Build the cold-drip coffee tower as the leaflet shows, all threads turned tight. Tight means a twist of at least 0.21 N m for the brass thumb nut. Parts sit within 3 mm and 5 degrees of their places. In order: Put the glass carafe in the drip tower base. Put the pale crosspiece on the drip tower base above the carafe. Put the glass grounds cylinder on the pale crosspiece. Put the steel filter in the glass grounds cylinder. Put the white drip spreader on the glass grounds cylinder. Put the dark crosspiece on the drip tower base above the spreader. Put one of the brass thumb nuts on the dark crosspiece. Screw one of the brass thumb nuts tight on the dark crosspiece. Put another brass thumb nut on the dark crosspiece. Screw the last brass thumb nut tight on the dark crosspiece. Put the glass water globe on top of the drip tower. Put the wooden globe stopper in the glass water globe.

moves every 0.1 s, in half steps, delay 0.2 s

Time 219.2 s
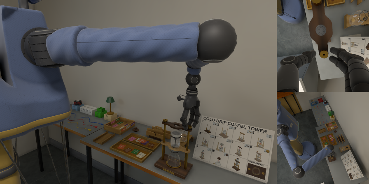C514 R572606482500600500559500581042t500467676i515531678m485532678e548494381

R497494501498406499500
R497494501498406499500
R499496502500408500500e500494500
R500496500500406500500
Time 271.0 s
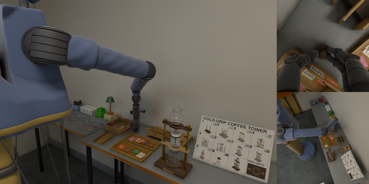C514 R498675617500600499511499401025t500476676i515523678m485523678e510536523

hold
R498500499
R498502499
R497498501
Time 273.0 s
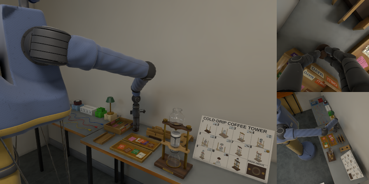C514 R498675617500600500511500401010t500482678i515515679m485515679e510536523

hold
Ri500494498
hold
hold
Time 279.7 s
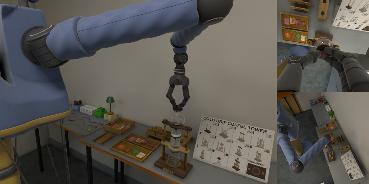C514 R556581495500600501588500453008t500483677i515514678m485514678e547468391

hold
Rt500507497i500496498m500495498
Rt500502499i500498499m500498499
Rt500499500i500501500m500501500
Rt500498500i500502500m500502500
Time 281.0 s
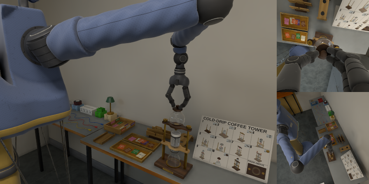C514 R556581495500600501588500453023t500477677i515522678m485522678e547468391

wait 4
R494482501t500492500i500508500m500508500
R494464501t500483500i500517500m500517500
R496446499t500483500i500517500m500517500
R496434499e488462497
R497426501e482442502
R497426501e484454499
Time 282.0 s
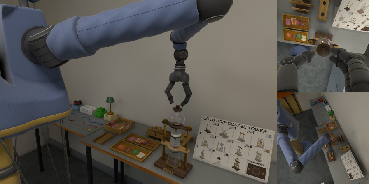C514 R556573495500600501588500453054t500461677i515537678m485538678e545462389

R496438499e488472499
R497454501e490472500
R497470501e491472503
R497478501e491476506
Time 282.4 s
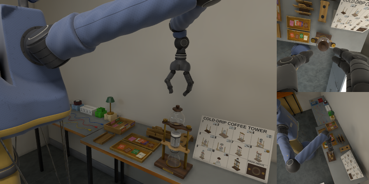C514 R556559495500600501588500453059t500458677i515540678m485540678e542453389

R496488499
R496490499
hold
hold
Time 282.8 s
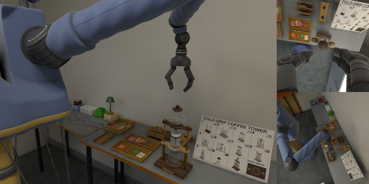C514 R556555495500600501588500453060t500458677i515540678m485540678e540449389

hold
hold
hold
hold
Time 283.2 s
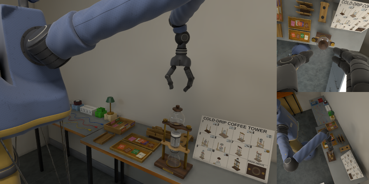C514 R556555495500600501588500453060t500458677i515540678m485540678e540449389

hold
hold
hold
hold
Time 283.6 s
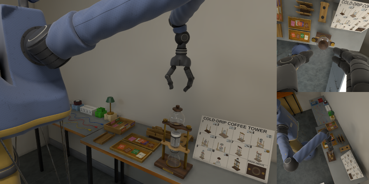C514 R556555495500600501588500453060t500458677i515540678m485540678e540449389

done
